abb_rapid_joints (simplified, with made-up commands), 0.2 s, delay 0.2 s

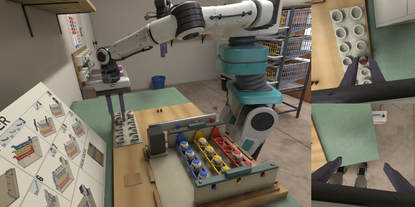R joints 95 28 -79 101 -83 103 -106, 430 -95 247, 0 0 -100, 0 -100 0, 128. L joints 90 37 -112 55 -77 72 -53, 590 349 52, 0 0 -100, 94 35 0, 31. Torso joints 384. Base. Camera 323 987 396, 15 -91 -39, -99 -13 -7
T_ROB_R: MoveAbsJ [95.1,28.3,-78.7,101.1,-82.8,102.5,-105.9], v10, fine, tool0;
T_ROB_R: g_MoveTo 128.0;
T_ROB_L: MoveAbsJ [89.9,36.5,-112.4,55.1,-76.8,71.9,-53.0], v10, fine, tool0;
T_ROB_L: g_MoveTo 30.5;
Set_torso [384.5];
Set_base [0.0,0.0,0.0];

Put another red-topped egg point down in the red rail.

T_ROB_R: MoveAbsJ [95.1,28.3,-78.7,101.2,-82.8,102.5,-105.9], v10, fine, tool0;
T_ROB_L: MoveAbsJ [91.3,37.4,-112.3,56.8,-77.0,72.8,-52.4], v40, fine, tool0;
T_ROB_L: g_MoveTo 22.8;
